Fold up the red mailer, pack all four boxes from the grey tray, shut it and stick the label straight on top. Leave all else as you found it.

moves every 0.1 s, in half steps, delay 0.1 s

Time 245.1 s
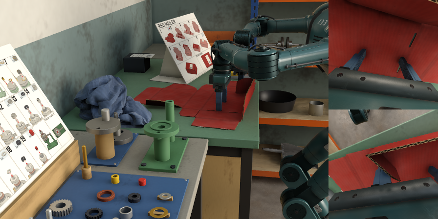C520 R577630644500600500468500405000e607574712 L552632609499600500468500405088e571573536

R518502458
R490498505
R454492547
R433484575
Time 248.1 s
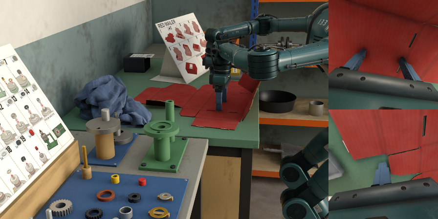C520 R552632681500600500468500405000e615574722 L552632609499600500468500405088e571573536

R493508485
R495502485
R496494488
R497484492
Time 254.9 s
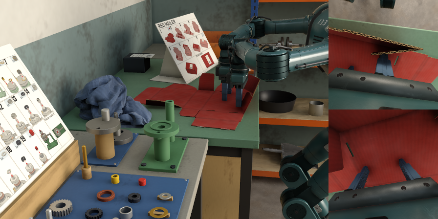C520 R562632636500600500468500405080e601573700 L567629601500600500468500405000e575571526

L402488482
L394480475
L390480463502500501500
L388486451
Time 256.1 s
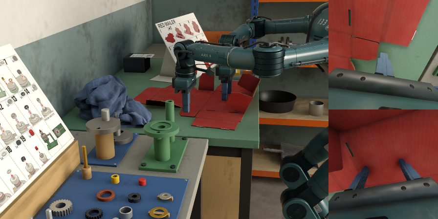C520 R562632636500600500468500405080e601573700 L517626581501600500468500405000e573570531

hold
hold
L497504501
L497506501
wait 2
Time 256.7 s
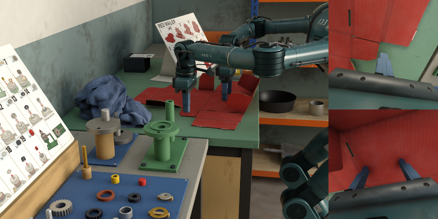C520 R562632636500600500468500405080e601573700 L517626581500600500468500405000e573570531

hold
L498524499
L499540497
L499538497
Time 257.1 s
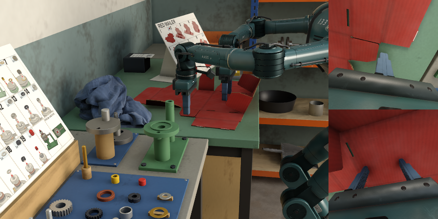C520 R562632636500600500468500405080e601573700 L518631581500600500468500405000e573572531

L498520499
L499510504
L499506508
L502506511
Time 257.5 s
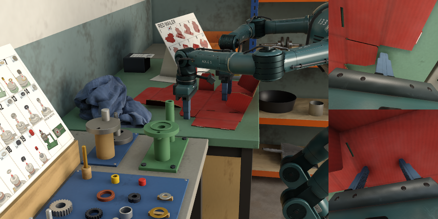C520 R562632636500600500468500405080e601573700 L518633580500600500468500405000e573573531

L503504514
L501498513
L501488509
L500478506
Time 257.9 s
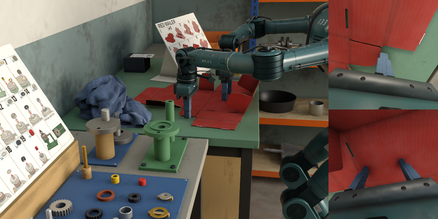C520 R562632636500600500468500405080e601573700 L518631582500600499468500405000e573572531

L500474511
L503470516
L503466520
L507464526e495476509
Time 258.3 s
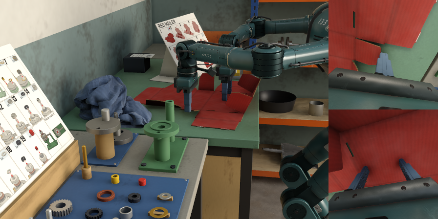C520 R562632636500600500468500405080e601573700 L519626584500600499468499405000e572570532

L509466533
L513470544
L516476553
L518492560
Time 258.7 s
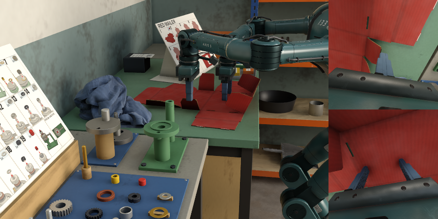C520 R562632636500600500468500405080e601574700 L521617591500600500468499405000e571565536

L520506565
L520514565
L521526564
L519540558
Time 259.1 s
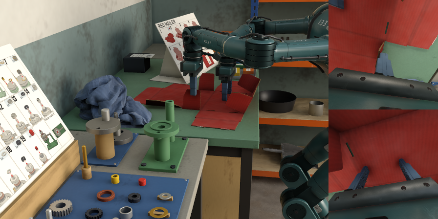C520 R562632636500600500468500405080e601574700 L525618604500600500468500405000e569566542

L514550548
L509554533
L505552521e498514516
L501534509e499508508
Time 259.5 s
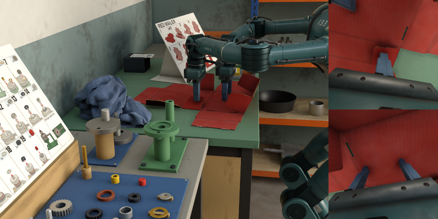C520 R562632636500600500468500405080e601574700 L529628613500600500468500405000e568571549

L497506501
L493474485
L486442465
L475430441
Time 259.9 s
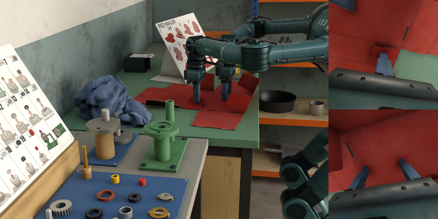C520 R562632636500600500468500405080e601573700 L528626611500600500468500405000e568571549

L470442433
L470452450
L471458476499500497540
L474474496495500490540
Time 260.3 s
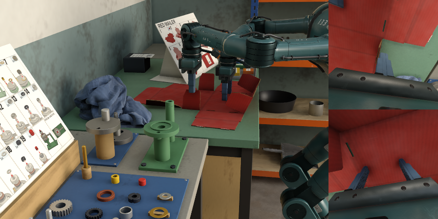C520 R562632636500600500468500405080e601573700 L523613600500600500468500405000e569565541

L478490507493500485540
L484500509493500485536
L487506506495500485500
L493524502
